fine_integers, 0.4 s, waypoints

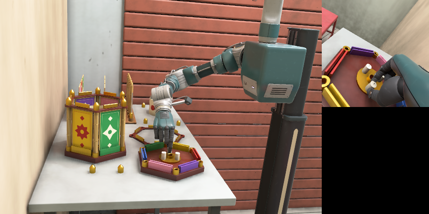R 437 135 43, -6 24 -97, 11 97 23, 4, tips 16 32 124, 16 58 125, 7 45 63, -10 43 56, -22 42 51. Base. Camera 666 1198 514, -17 -95 -28, -99 15 7
43667,13473,4278,-1589,-30397,-3650,387,1556,3250,12422,1633,5781,12536,654,4491,6305,-1035,4285,5611,-2200,4198,5100,0,0,0

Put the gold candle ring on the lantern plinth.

43624,13450,4597,-1597,-30394,-3649,1339,1519,2460,12436,1511,6689,12576,655,4491,6505,-1021,4178,5711,-2199,4095,5193,-7,1,0
